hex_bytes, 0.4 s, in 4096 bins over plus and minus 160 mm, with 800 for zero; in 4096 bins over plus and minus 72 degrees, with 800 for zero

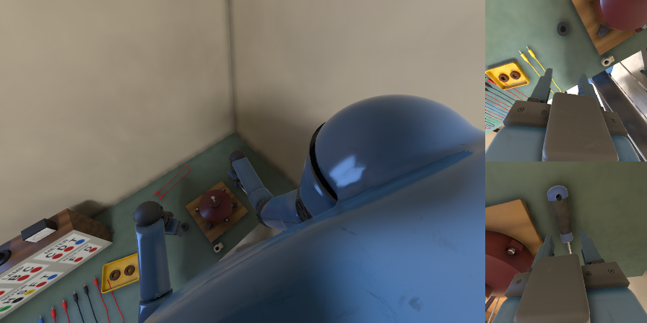R -24 906 485, 0 100 0, 77 0 63, 52. L -278 755 176, 0 100 0, 99 0 -13, 52. Base. Camera 951, 0 83 56, 100 0 0

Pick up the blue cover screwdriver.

80180394F80080080072E800800800800800800715800800800
